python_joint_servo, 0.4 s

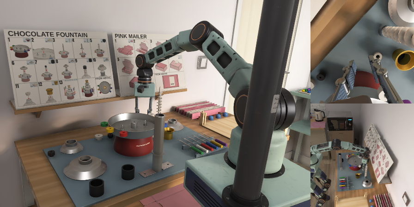R joints 12 61 31 61 -28 67 37, 657 46 922, -6 2 -100, -33 -95 0, 36. Torso joints 402. Base. Camera -390 497 1358, 86 -42 -29, -42 -90 5
arm.servo_j([0.201, 1.068, 0.546, 1.073, -0.488, 1.178, 0.644])
arm.gripper.move(0.036)
torso.move(0.402)
base.move(0.000, 0.000, 0.000)

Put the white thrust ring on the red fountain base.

arm.servo_j([0.198, 1.086, 0.553, 1.051, -0.491, 1.199, 0.604])
